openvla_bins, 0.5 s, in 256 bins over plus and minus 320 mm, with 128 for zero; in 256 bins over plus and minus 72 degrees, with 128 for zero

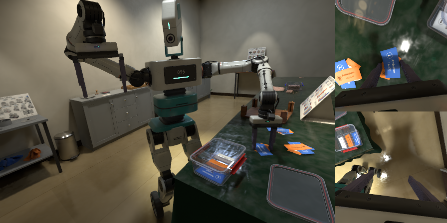R -230 -75 581, 8 95 30, -93 18 -33, 128. L 485 183 801, 8 95 30, -98 2 18, 68. Base. Camera 464, -8 -95 -30

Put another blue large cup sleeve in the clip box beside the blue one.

128 128 128 128 128 128 255 128 128 128 128 127 128 121 128 128 128
